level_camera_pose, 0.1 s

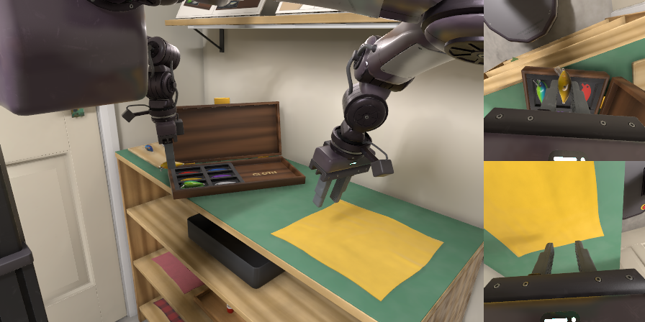R 177 312 606, -14 96 26, -89 0 -45, 34. L -190 331 843, 7 100 2, -27 0 96, 20. Base. Camera 1202, 0 36 93, 100 -1 0
R544578401486596526411500455034 L453583461507600502473500596020 B500500500

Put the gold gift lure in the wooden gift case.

L462585464507600502472500596018
